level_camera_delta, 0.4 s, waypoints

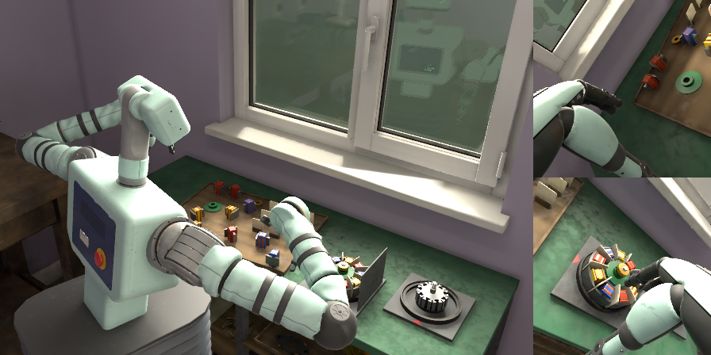R 115 863 1107, -7 100 -3, 75 7 66, 60, tips 12 -10 103, 13 89 104, 5 37 62. L -345 812 1601, -1 100 0, -79 -1 -62, 81, tips 13 10 103, 18 -89 104, 3 -90 105. Base. Camera 1782, 1 49 87, 100 -1 0

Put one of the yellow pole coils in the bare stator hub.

R425497616505442525499t500499499i500500500m500500500 L500500501500500500500 B500500500
